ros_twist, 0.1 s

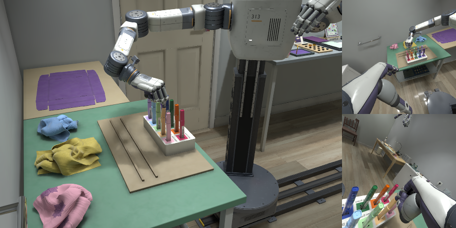R 492 -406 982, 1 35 -94, 28 90 34, 0, tips 21 44 80, 17 51 125, 6 43 74, -10 40 66, -22 39 59. L 401 81 1254, -31 -17 -94, -60 80 6, 96, tips 15 12 123, 21 -106 124, 4 -106 125, -13 -107 122, -28 -104 102. Base. Camera 1503 -285 1456, -89 -8 -45, -9 100 0

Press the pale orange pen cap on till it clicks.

right_twist: {linear: {x: -0.004, y: -0.015, z: -0.010}, angular: {x: 0.00, y: 0.00, z: 0.00}}
right_gripper: {position: 0.000}
right_thumb: {thumb_x: 0.000, thumb_y: 0.000, thumb_z: 0.000}
right_index: {index_x: 0.000, index_y: 0.000, index_z: 0.000}
right_middle: {middle_x: 0.000, middle_y: 0.000, middle_z: 0.000}
right_ring: {ring_x: 0.000, ring_y: 0.000, ring_z: 0.000}
right_little: {little_x: 0.000, little_y: 0.000, little_z: 0.000}
left_twist: {linear: {x: 0.000, y: 0.000, z: 0.000}, angular: {x: 0.00, y: 0.00, z: 0.00}}
left_gripper: {position: 0.096}
left_thumb: {thumb_x: 0.000, thumb_y: 0.000, thumb_z: 0.000}
left_index: {index_x: 0.000, index_y: 0.000, index_z: 0.000}
left_middle: {middle_x: 0.000, middle_y: 0.000, middle_z: 0.000}
left_ring: {ring_x: 0.000, ring_y: 0.000, ring_z: 0.000}
left_little: {little_x: 0.000, little_y: 0.000, little_z: 0.000}
cmd_vel: {linear: {x: 0.000, y: 0.000}, angular: {z: 0.00}}
